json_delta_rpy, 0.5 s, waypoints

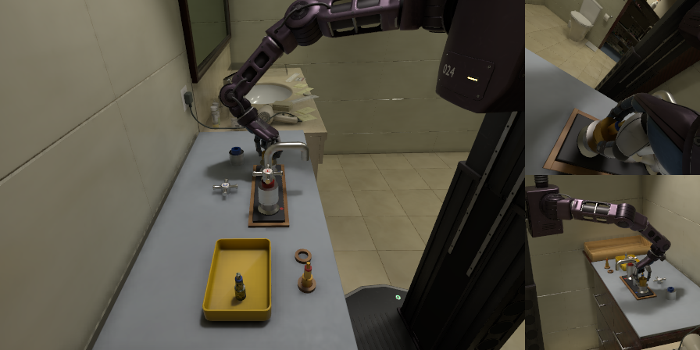R 439 -273 911, 0 0 -100, -93 37 0, 33, tips 13 16 104, 20 62 106, 6 61 105, -8 36 47, -18 35 43. Base. Camera 503 477 1321, -5 -84 -54, -100 8 -3

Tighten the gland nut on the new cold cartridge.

{"arm": {"position": {"x": -0.3, "y": -1.2, "z": -0.4}, "rotation": {"roll": 0.2, "pitch": -0.4, "yaw": -62.9}, "grip": 0.23, "thumb": {"thumb_x": 2.6, "thumb_y": 20.9, "thumb_z": -5.2}, "index": {"index_x": -1.5, "index_y": -10.8, "index_z": -2.3}, "middle": {"middle_x": -0.6, "middle_y": -8.6, "middle_z": -2.8}, "ring": {"ring_x": -0.1, "ring_y": 0.1, "ring_z": -0.3}, "little": {"little_x": 0.3, "little_y": 0.0, "little_z": 0.0}}, "base": {"forward": 0.0, "left": 0.1, "turn_left": 0.0}}
